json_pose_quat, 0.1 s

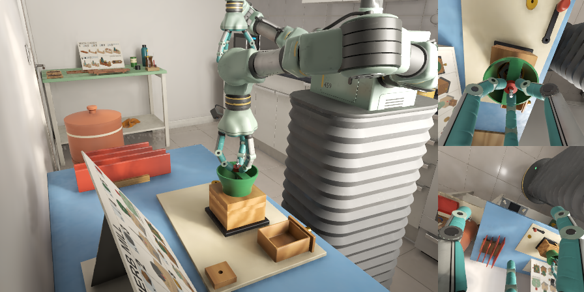R 314 -322 376, 0 0 -100, 0 100 0, 142, tips 0 -82 147, 71 41 147, -71 41 147. L 488 116 166, -2 0 -100, -69 -72 1, 19, tips 0 17 146, 15 -9 146, -15 -8 146. Base. Camera 794 777 513, -33 -86 -38, -93 36 0
{"right": {"position": [0.314, -0.322, 0.376], "rotation": [0.001, 0.000, -1.000, 0.000], "gripper": 0.142, "thumb": [0.000, -0.082, 0.147], "index": [0.071, 0.041, 0.147], "middle": [-0.071, 0.041, 0.147]}, "left": {"position": [0.488, 0.116, 0.166], "rotation": [0.002, 0.927, -0.374, -0.008], "gripper": 0.019, "thumb": [0.000, 0.017, 0.146], "index": [0.015, -0.009, 0.146], "middle": [-0.015, -0.008, 0.146]}, "base": [0.000, 0.000, 0.000]}

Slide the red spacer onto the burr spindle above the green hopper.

{"right": {"position": [0.314, -0.323, 0.376]}, "left": {"gripper": 0.021, "thumb": [0.000, 0.020, 0.146], "index": [0.016, -0.010, 0.146], "middle": [-0.017, -0.009, 0.146]}}
